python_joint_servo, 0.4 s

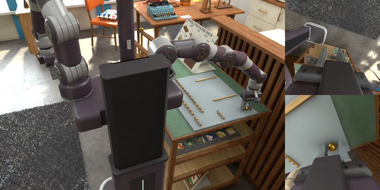R joints 96 92 8 30 0 50 -80, 5 -727 21, 0 0 -100, -27 -96 0, 38. L joints 20 -2 29 124 0 29 77, 307 275 299, 0 0 -100, 99 12 0, 34. Torso joints 844. Base. Camera -725 186 908, 74 -27 -62, -34 -94 -1
right.servo_j([1.673, 1.604, 0.133, 0.526, 0.001, 0.877, -1.398])
right.gripper.move(0.038)
left.servo_j([0.341, -0.028, 0.498, 2.163, 0.006, 0.505, 1.341])
left.gripper.move(0.034)
torso.move(0.844)
base.move(0.000, 0.000, 0.000)

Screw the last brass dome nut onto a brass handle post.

right.servo_j([1.672, 1.620, 0.124, 0.515, 0.001, 0.884, -1.398])
right.gripper.move(0.000)
left.servo_j([0.337, -0.030, 0.497, 2.164, 0.005, 0.507, 1.346])
